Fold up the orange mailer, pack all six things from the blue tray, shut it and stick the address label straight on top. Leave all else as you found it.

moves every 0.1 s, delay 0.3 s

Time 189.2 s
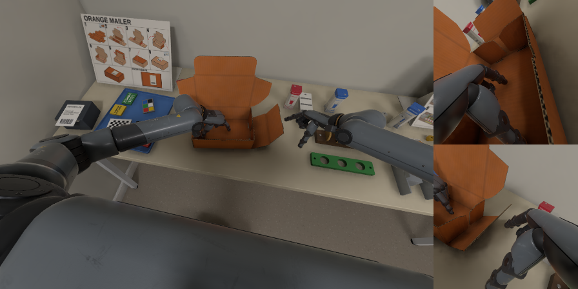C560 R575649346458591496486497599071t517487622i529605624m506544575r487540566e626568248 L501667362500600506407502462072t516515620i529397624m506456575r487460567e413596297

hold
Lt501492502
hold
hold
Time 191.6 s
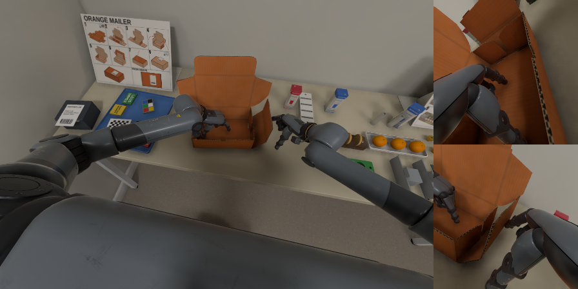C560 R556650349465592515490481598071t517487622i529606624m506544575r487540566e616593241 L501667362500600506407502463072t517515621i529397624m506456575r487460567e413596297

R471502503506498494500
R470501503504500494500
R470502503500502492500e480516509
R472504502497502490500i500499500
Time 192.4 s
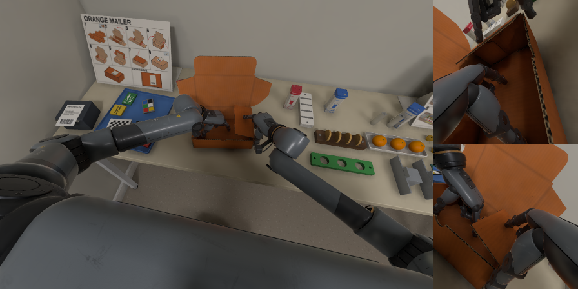C560 R533649351483595526478471593071t517487622i529606623m506544575r487540566e601606245 L501667362500600506407502463072t517515621i529397624m506456575r487460567e413596297

R500502503499500500500
hold
Ri500497501
hold
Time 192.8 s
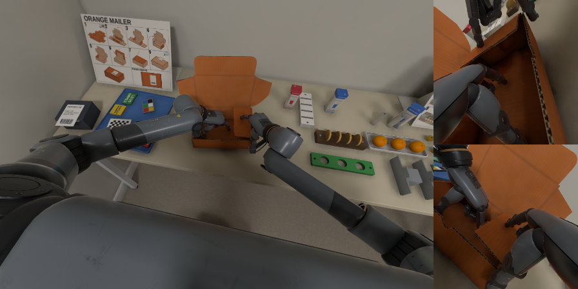C560 R533649351484595525478472593071t517487622i529606623m506544575r487540566e601606246 L501667362500600506407502463072t517515621i529397624m506456575r487460567e413596297

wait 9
Ri500497500
Ri499496501
Ri500500501
Ri500498501m500500502r500500501
Ri500501500m500501515r500499508
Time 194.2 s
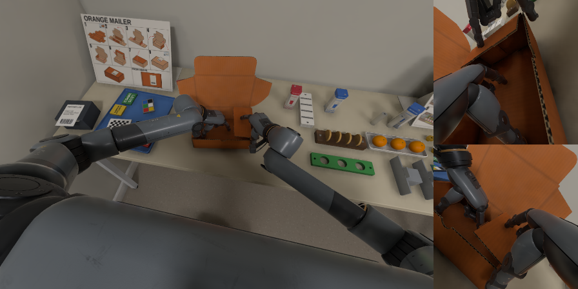C560 R533649351484595525478472593071t517487622i529605623m506544575r487540566e601606246 L501667362500600506407502463072t517515621i529397624m506456575r487460567e413596297

Ri500501500m500519537r500502528
Rm500550545r498530550
Rm500558531r496557544
Rm500545513r495556523
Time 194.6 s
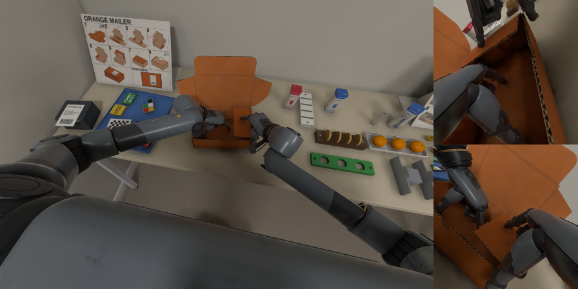C560 R533650351484595525478472593072t517487622i529606624m506546594r487538578e601606246 L501667362500600506407502463072t517515621i529397624m506456575r487460567e413596297

Rm500522501r497533504
Rm500513499r498517498 Lt502493502
Rm500509499r499510498
hold
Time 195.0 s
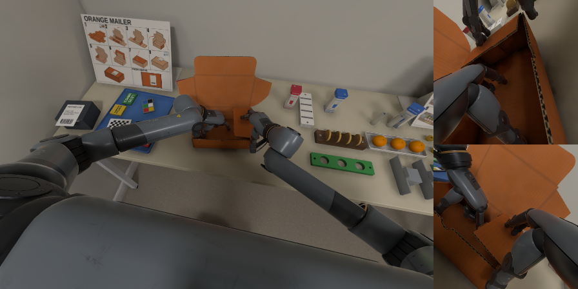C560 R533649351484595525478471593096t517487622i529606623m506605625r483597622e601606246 L501667363500600506407502462072t517515621i529397624m506456575r487460567e413596297

Rm500498500r500503500
Rm500495501
R501501504496497499500t500505502i499490502m500489501r501493500
R503498506491493498500t500511502i499485502m500486501r501488500
R504496506487489497500i499485501m500487501r501488500
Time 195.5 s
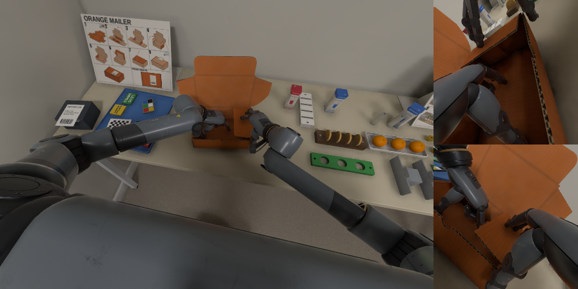C560 R533650351484595525478472593096t517487622i529606623m506611624r482607621e601606246 L501667362500600506407503463072t517515621i529398624m506456575r487460567e413596297

R505496506486488497500t500502500i499489499m500487500r501488500
R505496506487488496500t499499500i499491499m500488500r501488500 Lt501493501
R505497506488487495500i500496500m500488500r500495500
R504498506490486495500i500497500m500487500r500495500
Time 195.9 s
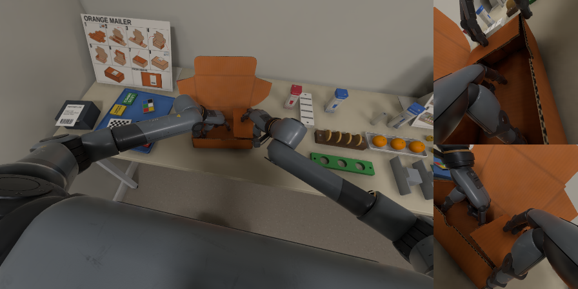C560 R534648352485598511466484593085t518494623i528591625m506601624r483595621e608595257 L501667362500600506407503463072t517515621i529397624m506456575r487460567e413596297

R503499507493485495500t500512502i500494500m500498501
R501500507496484494500t501524502i499488499m500497500
R501500507497483494500t501533500i499485499m500496500
R501500507498483494500t501526498i499489499m500494500
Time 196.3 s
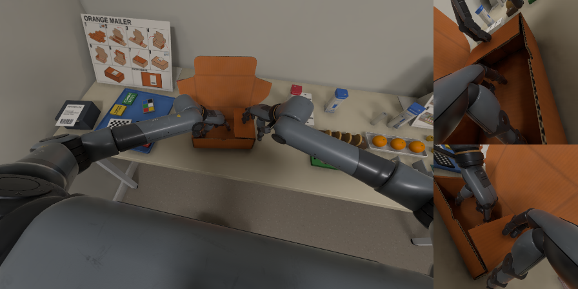C560 R536645353491600495448500585076t517493623i527584624m506589624r484585621e611584268 L501667362500600506407502463072t517515620i529397624m506456575r487460567e413596297

R500500507499483494500t501518496m500492500
R500501506499484494500t499492499i501508501m500491501r501494500
R500501506500483495500t499482500i501515501m500499501r500499500
R500502506500483496500t499482501m500503501r500502500
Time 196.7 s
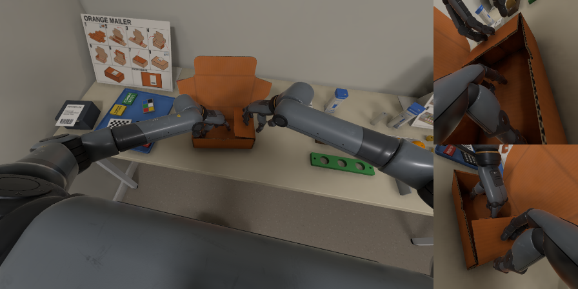C560 R537644354502600492429507570033t518527624i526568623m506584624r484584621e609578275 L501667362500600506407502463072t517515620i529397624m506456575r487460567e413596297

R499502507501483496500t500490500i501511500m500505500
R498502506502483497500i501509501
R498502506502482498500
R498503506502482498500i500505500e494495508
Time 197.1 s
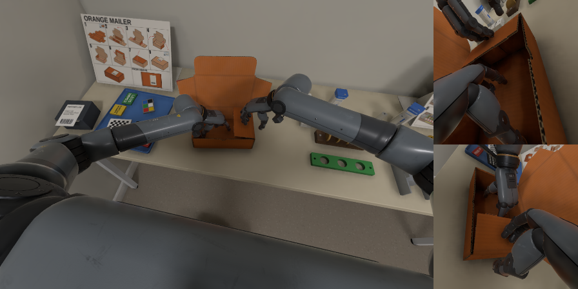C560 R537644356511599494414512550052t517512624i527580624m506582625r484583621e606575280 L501667362500600506407502463072t517515620i529397624m506456575r487460567e413596297

R498503505502482498500e493495509
R498503505502483499500i500501500
R498503505502483499500
R499503505502486499500i500499500
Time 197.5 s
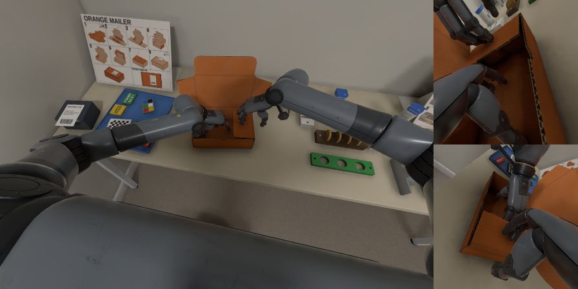C560 R537644357515599502404514526058t517510623i527587625m506584625r484584621e603573283 L501667362500600506407502463072t517515620i529397624m506456575r487460567e413596297

hold
Ri500498500
Ri500498500
Ri500497500
